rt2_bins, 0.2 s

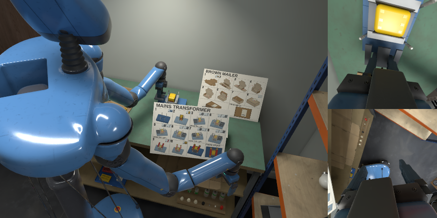R 590 -241 906, 0 0 -100, 0 -100 0, 94. L 540 512 942, 0 0 -100, -58 -81 0, 32. Base. Camera 34 -693 1936, 31 69 -65, 92 -38 4

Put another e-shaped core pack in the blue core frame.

0 128 128 128 128 128 128 0 131 125 126 128 127 128 254 128 128 128
